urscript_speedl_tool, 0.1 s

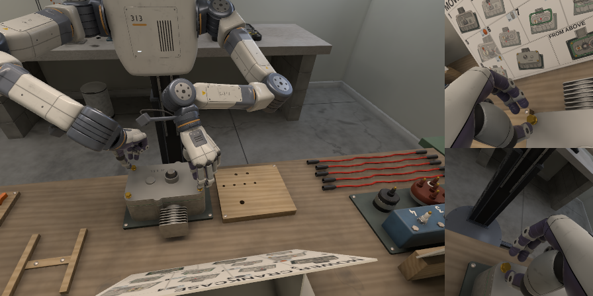R -249 461 498, 1 100 5, 10 -6 99, 19, tips 15 30 125, 24 63 126, 6 63 126, -10 40 66, -21 39 60. L -49 461 428, 3 100 -4, -57 5 82, 19, tips 15 -30 125, 24 -64 125, 6 -63 125, -10 -40 66, -21 -39 60. Base. Camera 604, 2 63 77, 100 -3 0

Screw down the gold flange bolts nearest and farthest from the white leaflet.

speedl(in_tool([0.001, -0.004, 0.070, 0.00, 0.00, 0.00]), a=5) # right
rq_move(204) # right
set_thumb([0.000, 0.000, 0.000]) # right
set_index([0.000, 0.000, 0.000]) # right
set_middle([0.000, 0.000, 0.000]) # right
set_ring([0.000, 0.000, 0.000]) # right
set_little([0.000, 0.000, 0.000]) # right
speedl(in_tool([-0.002, -0.006, 0.073, 0.00, 0.00, 0.00]), a=5) # left
rq_move(204) # left
set_thumb([0.000, 0.000, 0.000]) # left
set_index([0.000, 0.000, 0.000]) # left
set_middle([0.000, 0.000, 0.000]) # left
set_ring([0.000, 0.000, 0.000]) # left
set_little([0.000, 0.000, 0.000]) # left
set_base([0.000, 0.000, 0.00])
